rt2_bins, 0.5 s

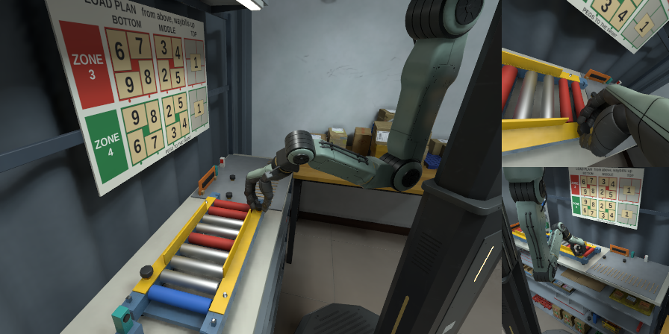R 252 370 946, 0 1 -100, 97 25 0, 15, tips 10 38 147, 32 70 149, 9 74 150, -13 52 67. Base. Camera -343 676 1385, 83 -38 -41, -41 -91 2

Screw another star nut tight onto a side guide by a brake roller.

0 128 129 128 129 127 85 254 132 129 128 127 127 128 128 128 128 128 128 128 128 128 128
